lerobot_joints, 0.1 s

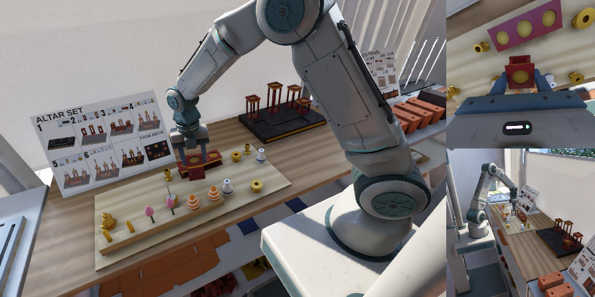R joints -46 30 -13 104 8 48 42, 464 293 124, 0 0 -100, -23 -97 0, 55. Torso joints 435. Base. Camera -99 413 587, 74 -30 -60, -41 -91 -6
{"j1.pos": -45.9, "j2.pos": 29.8, "j3.pos": -12.8, "j4.pos": 103.8, "j5.pos": 8.4, "j6.pos": 47.6, "j7.pos": 42.3, "grip.pos": 50, "t1.pos": 435.5, "forward.pos": 0.0, "left.pos": 0.0, "turn_left.pos": 0.0}

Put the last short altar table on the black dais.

{"j1.pos": -40.4, "j2.pos": 27.7, "j3.pos": -13.2, "j4.pos": 103.8, "j5.pos": 7.7, "j6.pos": 49.5, "j7.pos": 35.4, "grip.pos": 46, "t1.pos": 435.4, "forward.pos": 0.0, "left.pos": 0.0, "turn_left.pos": 0.0}
